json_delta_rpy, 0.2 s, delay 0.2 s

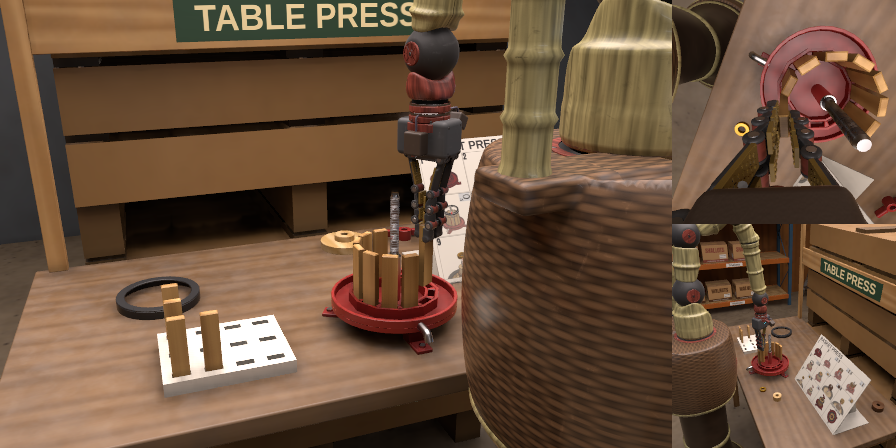R 369 74 191, 0 0 -100, 88 47 0, 10. Base. Camera -479 543 526, 89 -33 -32, -35 -94 -2

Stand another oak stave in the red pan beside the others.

{"arm": {"position": {"x": 0.1, "y": -0.3, "z": -0.9}, "grip": 0.00}}
